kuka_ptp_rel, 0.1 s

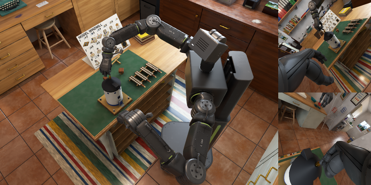R joints 110 28 -113 71 140 -58 -54, 584 -67 294, 3 0 -100, 15 99 1, 0, tips 18 37 68, 16 32 101, 5 37 63, -9 34 56, -19 33 50. L joints 95 80 -70 118 107 -75 -9, 420 283 342, 2 1 -100, -64 77 0, 50, tips 12 -8 105, 20 -70 105, 5 -71 106, -8 -34 55, -18 -33 50. Torso joints 682. Base. Camera 291 758 1226, 8 -60 -80, -100 -9 -3

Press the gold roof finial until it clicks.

R: PTP_REL {A1 -0.03, A2 -0.02, A3 0.02, A4 -0.09, A5 0.02, A6 -0.05, A7 -0.05}
R: SET_index({index_x 0.1, index_y 1.7, index_z 0.7})
L: PTP_REL {A1 0.01, A2 -0.07, A3 0.00, A4 -0.05, A5 -0.02, A6 -0.02, A7 0.02}
L: GRIP(50.0)
